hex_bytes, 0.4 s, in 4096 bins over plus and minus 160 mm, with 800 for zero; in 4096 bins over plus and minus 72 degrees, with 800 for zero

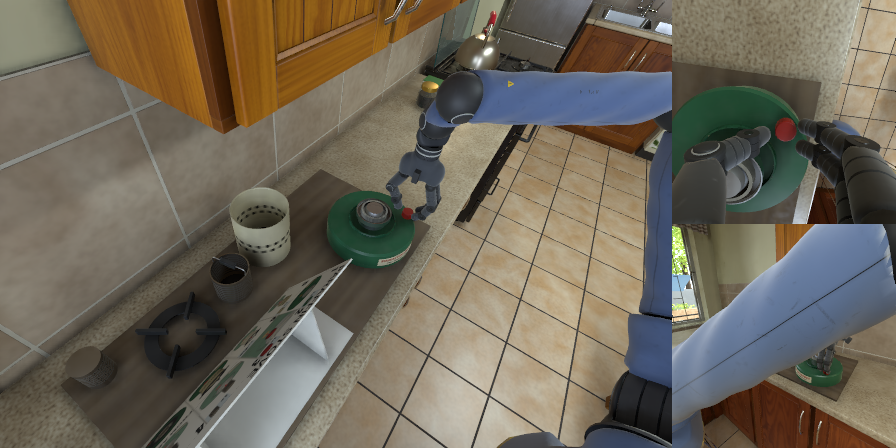R 253 625 626, 1 100 -1, 86 -1 -51, 34, tips 0 -29 177, 15 27 178, -15 27 178. Camera 739, 6 75 66, 100 -8 0

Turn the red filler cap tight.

7F180E7FF80581137AC77800800800800800800800800800
